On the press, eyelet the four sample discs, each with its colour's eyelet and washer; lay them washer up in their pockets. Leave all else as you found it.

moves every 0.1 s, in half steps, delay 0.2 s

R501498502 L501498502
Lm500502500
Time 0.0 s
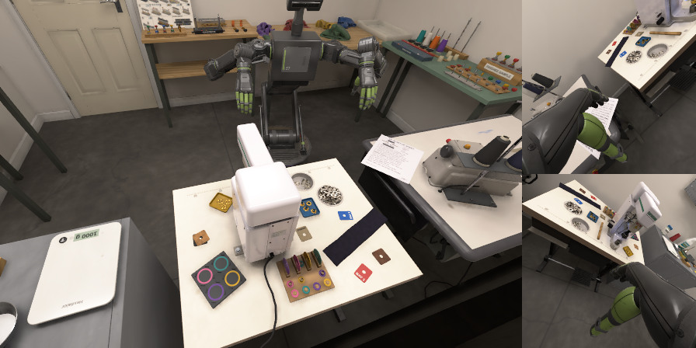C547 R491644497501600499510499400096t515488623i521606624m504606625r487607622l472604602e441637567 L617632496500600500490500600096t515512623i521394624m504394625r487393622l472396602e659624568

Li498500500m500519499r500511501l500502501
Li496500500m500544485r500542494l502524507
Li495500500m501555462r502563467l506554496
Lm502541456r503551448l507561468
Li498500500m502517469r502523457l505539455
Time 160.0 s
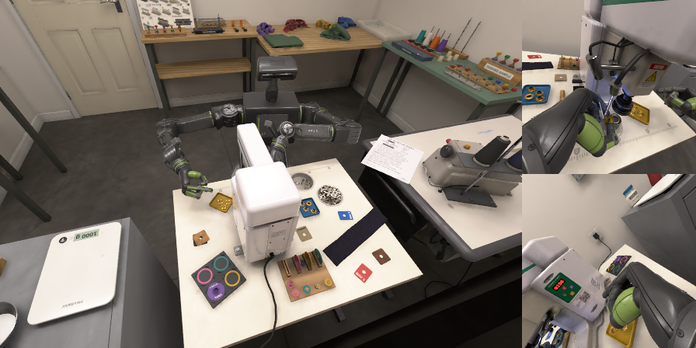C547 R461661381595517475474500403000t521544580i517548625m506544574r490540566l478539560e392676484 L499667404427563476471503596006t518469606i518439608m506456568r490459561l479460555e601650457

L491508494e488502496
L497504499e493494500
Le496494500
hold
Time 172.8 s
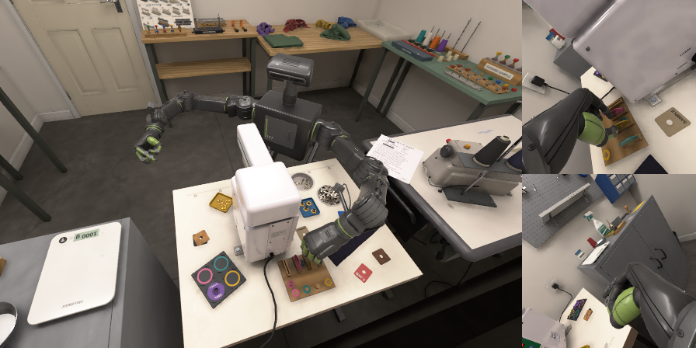C547 R410648404566517427426500433000t521544580i517548625m506544574r490540566l478539560e408662529 L546664326500600500596500529006t515469624i516439625m506457574r490459566l479461559e602644391

L501498502
hold
L502500499
L502510499
L501522497
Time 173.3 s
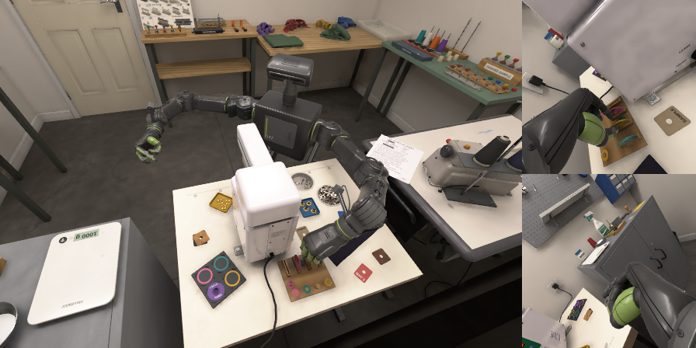C547 R410648404566517427426500433000t521544580i517548625m506544574r490540566l478539560e408662529 L546666327500600500596500529006t515469624i516439625m506457574r490459566l479461559e603646391

L501524497
L502520499
Le506500501
hold
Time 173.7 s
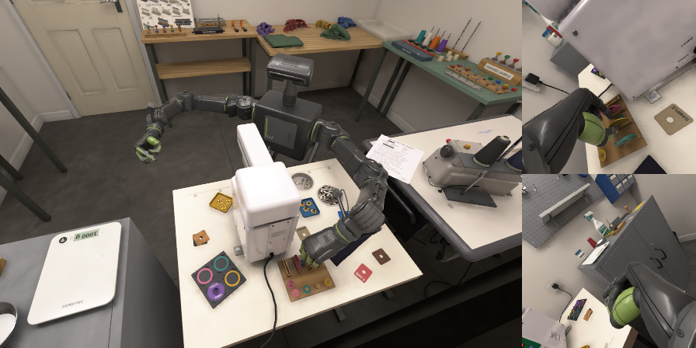C547 R410648404566517427426500433000t521544580i517548625m506544574r490540566l478539560e408662529 L545670326500600500596500529006t515469624i516439625m506457574r490459566l479461559e603648390

hold
L501500502t500496500i500504500
hold
Li500504500
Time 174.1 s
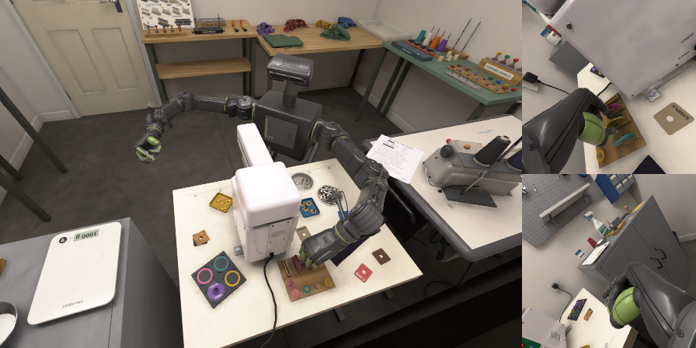C547 R410648404566517427426500433000t521544580i517548625m506544574r490540566l478539560e408662529 L546671326500600500596500529006t515469624i516439625m506457574r490459566l479461559e604648391

Lt500497500i501504500
Lt500497500i501504500
Li501504500
Lt500497500i500504500
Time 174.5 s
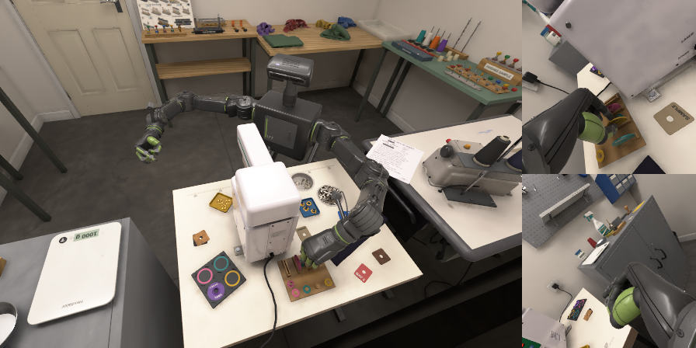C547 R410648404566517427426500433000t521544580i517548625m506544574r490540566l478539560e408662529 L545671326500600500596500529000t515465624i516443625m506457574r490459566l479461559e604648391

Lt500497501i500504500
Lt500499501i500501500
Lt500497499i501504498m500500499r500500499
Lt500494497i501507497m500500497r500500497l501500497
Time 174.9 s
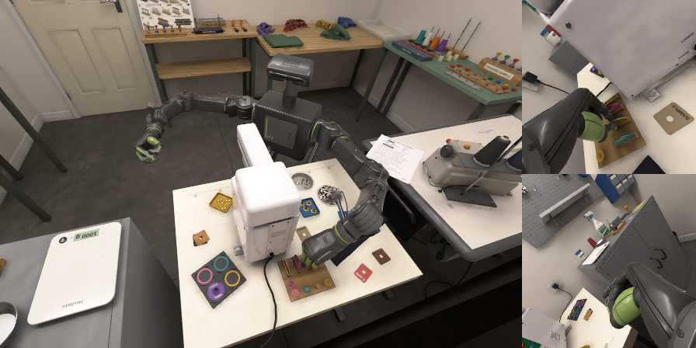C547 R410648404566517427426500433000t521544580i517548625m506544574r490540566l478539560e408662529 L545671326500600500596500529000t515462624i516447626m506457574r490459566l479461559e604648391

Lt501493497i501505498
Lt501487497i501507498m500500497r500500497
Lt501488497m500500497r500500497l500500498
Lm500500497l500500498
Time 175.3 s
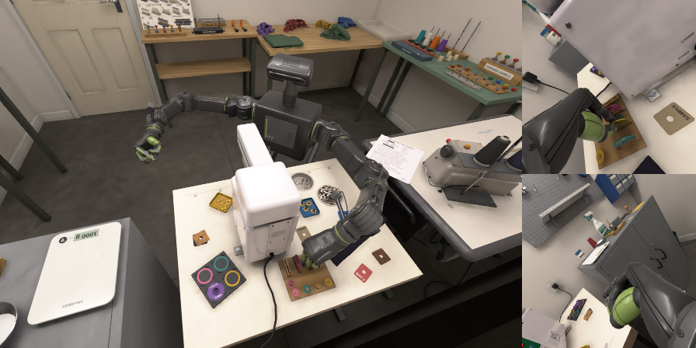C547 R410648404566517427426500433000t521544580i517548625m506544574r490540566l478539560e408662528 L545671326500600500596500529000t515464625i517451625m506457572r490460564l479461557e604648390

L501494502i501508497m500500497r500500497l500500498
L501478502m500500497r500500497l500499498
L501458502
L501442502i502509497m500500497r500499498l500499498
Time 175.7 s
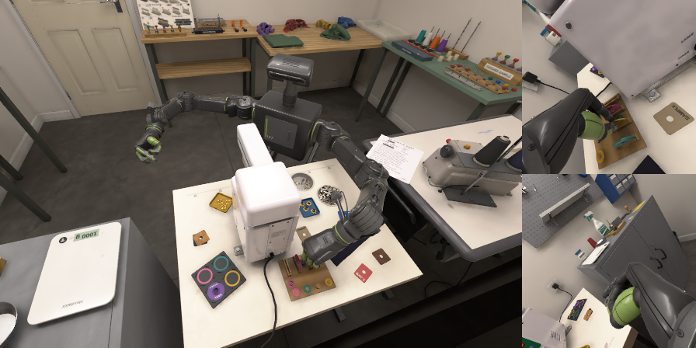C547 R410648404566517427426500433000t521544580i517548625m506544574r490540566l478539560e408662529 L545671326500600500596500529000t515461625i517449626m506456568r490460561l479461555e604648390

L503434501
L508426502498500504500
L514420503495500508500m500499499r499499499l500499500
L520414506493500511500
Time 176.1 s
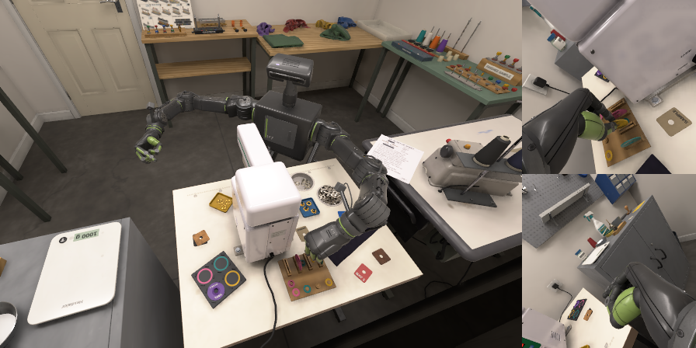C547 R410648404566517427426500433000t521544580i517548625m506544574r490540566l478539560e408662529 L546660326500600500596500529000t515461625i517448626m506456565r490459558l478459553e599642391

L523414507490500514500
L519432504490500511500e507470512
L514456503495500508500e504476510
L507478503
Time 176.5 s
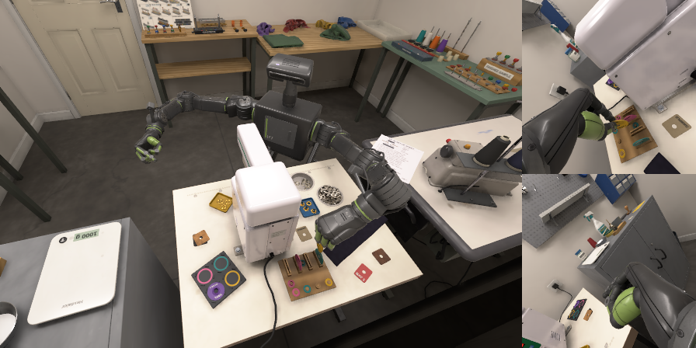C547 R410648404566517427426500433000t521544580i517548625m506544574r490540566l478539560e408662529 L549642327492600495595509529000t515461625i518449626m506456564r490458557l478459552e598634393

hold
hold
hold
hold
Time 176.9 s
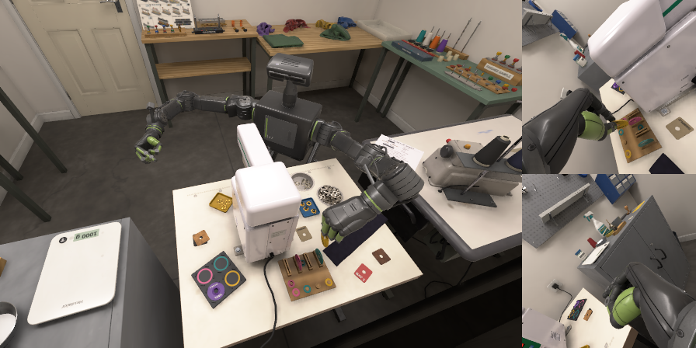C547 R410648404566517427426500433000t521544580i517548625m506544574r490540566l478539560e408662529 L550637327489599493595513528000t515461625i518449626m506455564r490458557l478459552e599631394

hold
L501500502t502490497
hold
L501498502
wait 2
B499499503
B495495513
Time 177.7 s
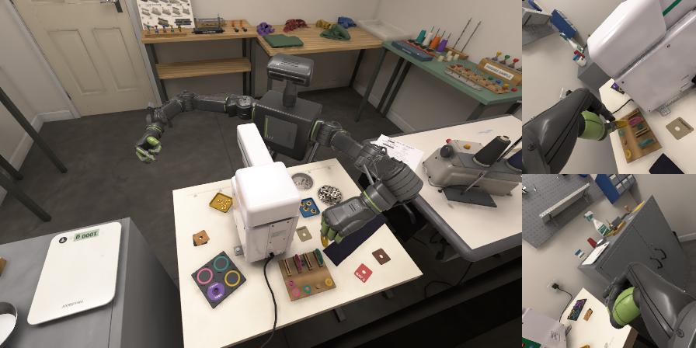C547 R410648404566517427426500433000t521544580i517548625m506544574r490540566l478539560e408662529 L550637327489599493595513528000t515461625i518448626m506455564r490458557l478459552e599631394

B490490527
B486486541
L501494506498500501500 B483482553
B479478562
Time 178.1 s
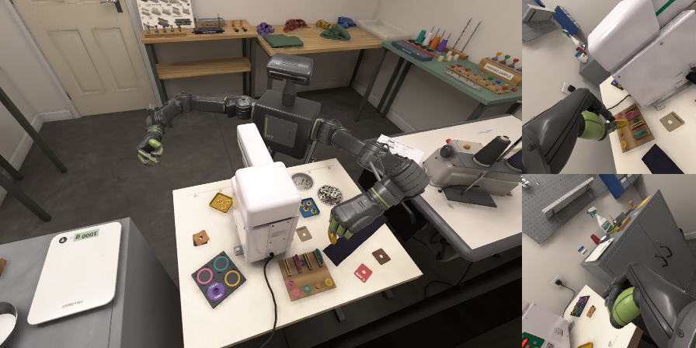C547 R414648401570517431430500429000t521544580i517548625m506544574r490540566l478539560e406662526 L559637331489599492593513534000t515461625i518448626m506455564r490458557l478459552e602631399

Lt503490497 B477475569
B476474572
B476474573
B477474572
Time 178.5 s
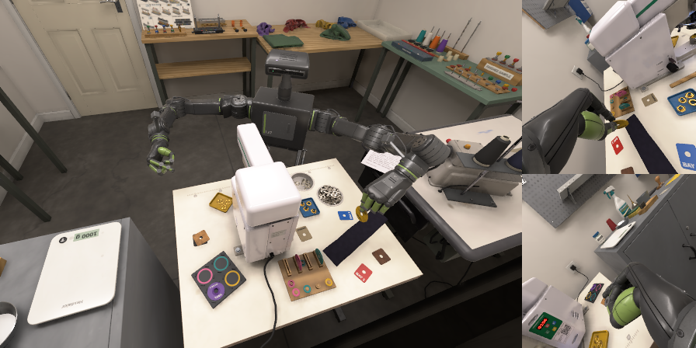C547 R431648391582517446445500417000t521544580i517548625m506544574r490540566l478539560e399662513 L586637351490599490585514551000t516461625i518448626m506455564r490458557l478459552e615631424

B478476567
B481480558
B484484547
B488488535
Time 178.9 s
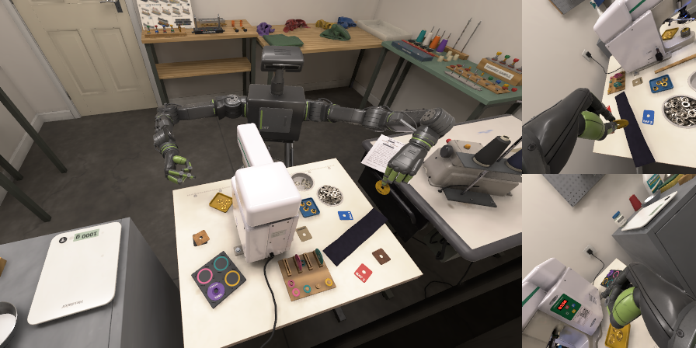C547 R450648384592517464464500407000t521544580i517548625m506544574r490540566l478539560e393662496 L610637377493599488572514568000t516461625i518448626m506455564r490458557l478459552e624631455

B493492522
hold
hold
hold
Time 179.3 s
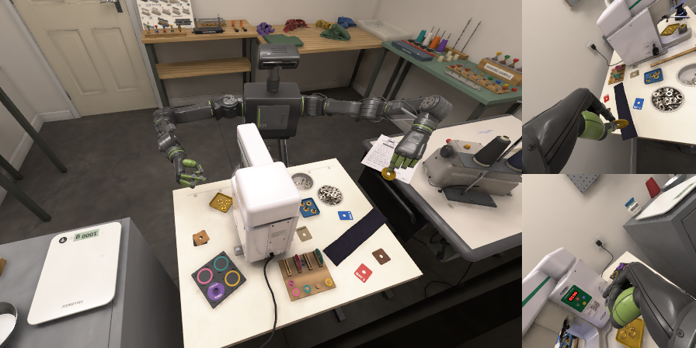C547 R459648383595517473472500404000t521544580i517548625m506544574r490540566l478539560e392662487 L619637391494599487566514574000t516461625i518448626m506455564r490458557l478459552e625632473

hold
hold
hold
hold
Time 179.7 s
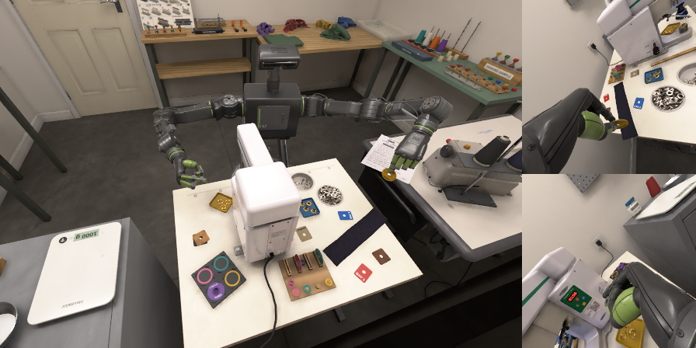C547 R459648382595517473472500404000t521544580i517548625m506544574r490540566l478539560e392662487 L619637390494599487566513574000t516461625i518448626m506455564r490458557l478459552e625631473

hold
R501502502 L501504502
R501516502e500518500 L499518503e501520502
R501534502e500538500 L501534502e500536500
R499546503e498546501 L501544502e503546501
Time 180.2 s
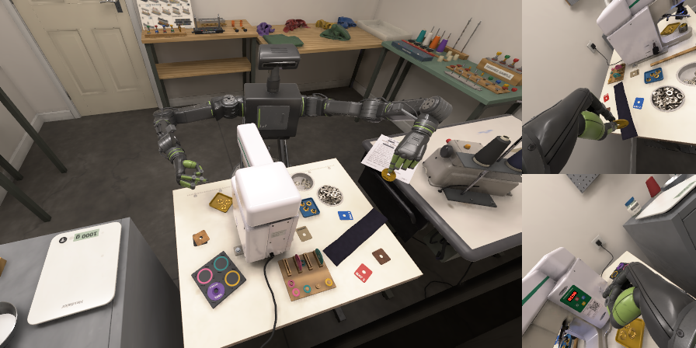C547 R459649382595517473472500404000t521544580i517548625m506544574r490540566l478539560e392662487 L619638390494599487566513574000t516461625i518448626m506455564r490458557l478459552e626632473

R499544503e499540503 L499542503e506546501
R499536503e500538500 L499538503e501540502
R501520502e501534497 L499524503e491528496
hold
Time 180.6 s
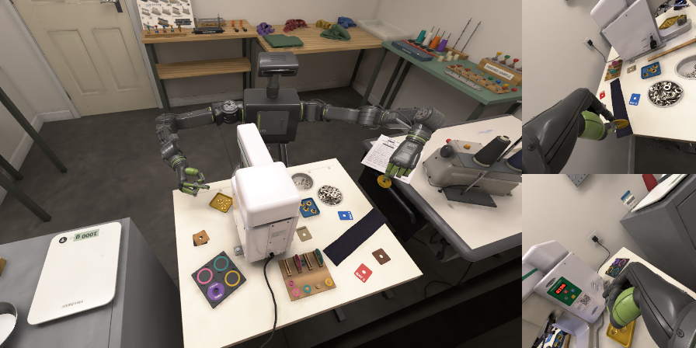C547 R459659382595517473472500404000t521544580i517548625m506544574r490540566l478539560e392671487 L619648390494599487566513574000t516461625i518448626m506455564r490458557l478459552e627641473

R501498502
hold
hold
hold
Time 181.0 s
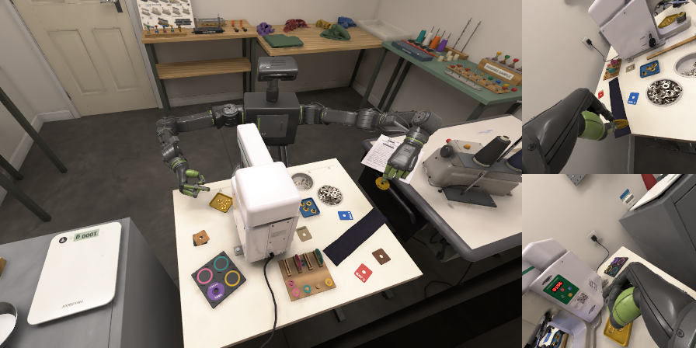C547 R459661382595517473472500404000t521544580i517548625m506544574r490540566l478539560e392675487 L619649390494599487566514574000t516461625i518448626m506455564r490458557l478459552e625644473

hold
Le501490506
Le502484511
Le502482511
L501500502e501484509
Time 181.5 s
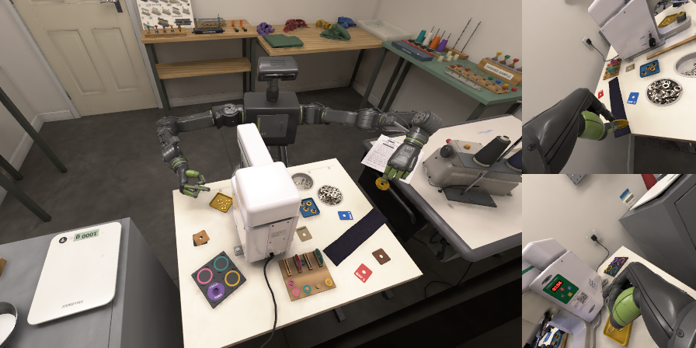C547 R459661382595517473472500404000t521544580i517548625m506544574r490540566l478539560e392675487 L619650390494599487566513574000t516461625i518448626m506455564r490458557l478459552e625644473

Le501484509
Le498482508
Le498482508
Le497482507
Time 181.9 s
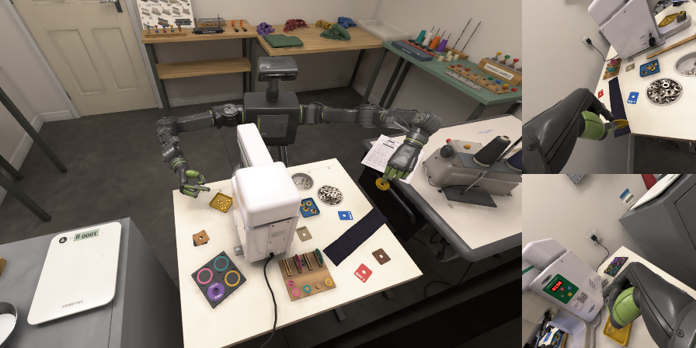C547 R459661382595517473472500404000t521544580i517548625m506544574r490540566l478539560e392675487 L619650390494599487566513574000t516461625i518448626m506455564r490458557l478459552e626640475

L501498502e495482508
Le496488505
L502498503
hold
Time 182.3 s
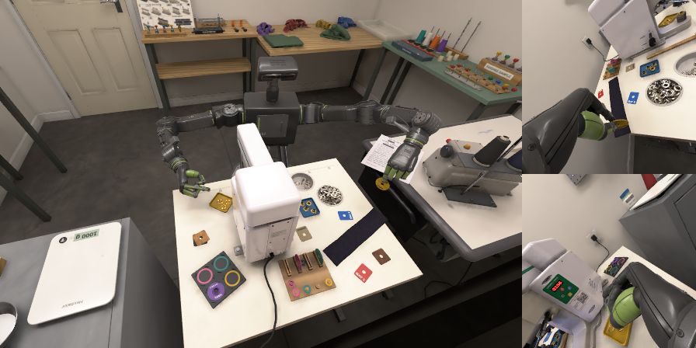C547 R459661382595517473472500404000t521544580i517548625m506544574r490540566l478539560e392675487 L619650390494599487566513574000t516461625i518448626m506455564r490458557l478459552e625636477

L501498502
hold
hold
L487500506499498503500
L470502512494494506500
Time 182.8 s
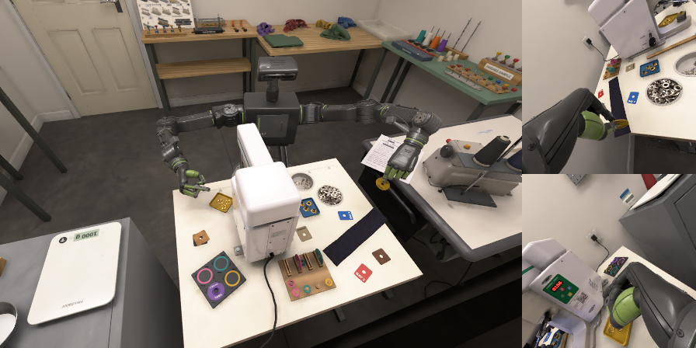C547 R459661382595517473472500404000t521544580i517548625m506544574r490540566l478539560e392675487 L619650390494599487566514574000t516461625i518448626m506455564r490458557l478459552e625636478

L449504520489490509500
L430506527486488511500e553504566
L416508531482486513500e547504567
L406510535482486516500e537504559
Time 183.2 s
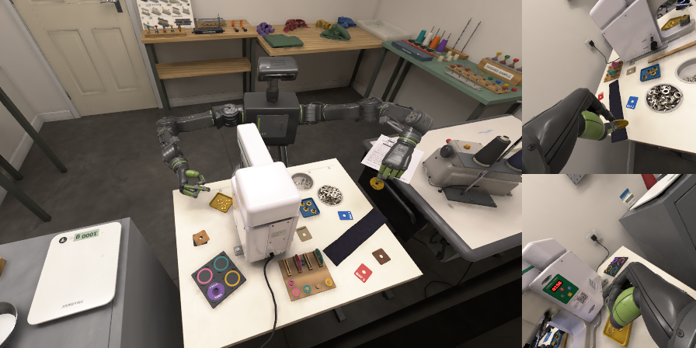C547 R459661382595517473472500404000t521544580i517548625m506544574r490540566l478539560e392675487 L613650392491598483562519576000t516461625i518448626m506455564r490458557l478459552e631636485

L402512535482484516500e527502551
L399510535482484516500e515494543
L401512534482484516500e508494528
L404512534482484516500e504496514
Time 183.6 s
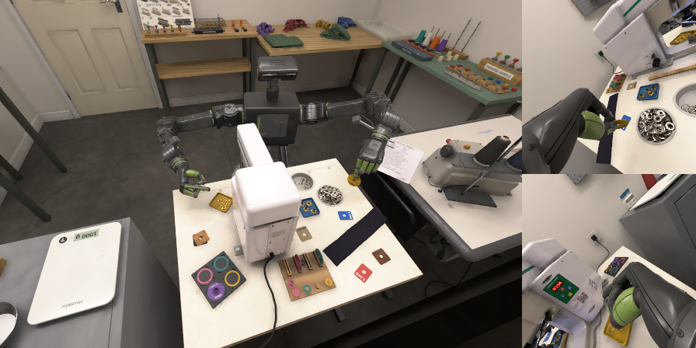C547 R459661382595517473472500404000t521544580i517548625m506544574r490540566l478539560e392675487 L593652397485594468550535579000t516461625i518448626m506455564r490458557l478459552e639637498

L407510532482486516500e498494504
L411510532483486515500e494500487
L410510530485486517500e492510468
L409508528482484516500e482506452
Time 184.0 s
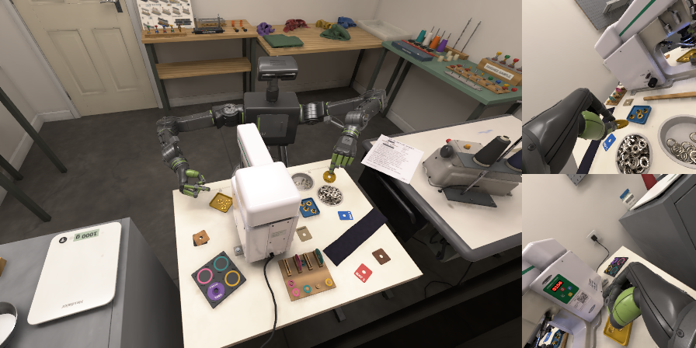C547 R459661382595517473472500404000t521544580i517548625m506544574r490540566l478539560e392675487 L571654403479586453537551578000t516461625i518448626m506455564r490458557l478459552e640635502

L408510529482484516500e467496440
L403508530480484517500e448486428
L403508530478482518500e429480420
L401508531478482518500e407476414
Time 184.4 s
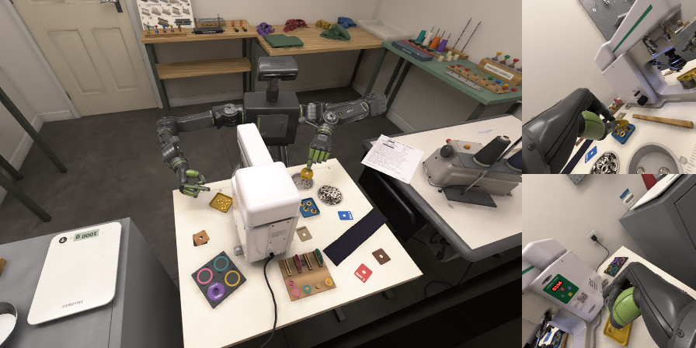C547 R459661382595517473472500404000t521544580i517548625m506544574r490540566l478539560e392675487 L551656409476577440522564573000t516461625i518448626m506455564r490458557l478459552e636636492

L401508531480484517500e386474415
L405510529478486514500e370480421
L411512523474488511500e364490429
L421512514468494506500e376502445
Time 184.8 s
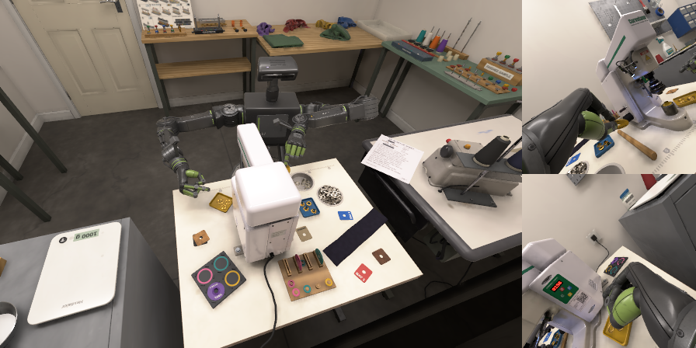C547 R459661382595517473472500404000t521544580i517548625m506544574r490540566l478539560e392675487 L528658415476563426504577564000t516461625i518448626m506455564r490458557l478459552e616631474

L435512505465500501500e396510461
L446514501465504496500e415512473
L456514497465506493500e429512481
L460512489468506494500e440518483
